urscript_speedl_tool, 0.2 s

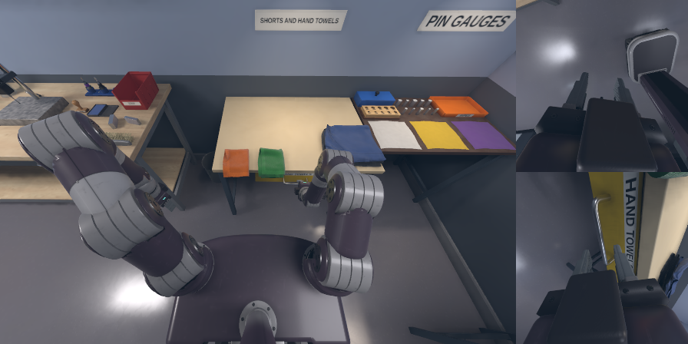R 236 854 478, 0 70 71, 0 -71 70, 43. L -392 691 293, 0 100 1, 90 1 -43, 49. Base. Head 0 56. Camera 1593, 0 83 56, 100 0 0

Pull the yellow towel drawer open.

speedl(in_tool([0.004, 0.003, 0.087, 0.00, 0.00, 0.00]), a=5) # right
rq_move(150) # right
speedl(in_tool([0.000, 0.000, 0.000, 0.00, 0.00, 0.00]), a=5) # left
rq_move(121) # left
set_base([0.000, 0.000, 0.00])
set_head([0.00, 0.00])
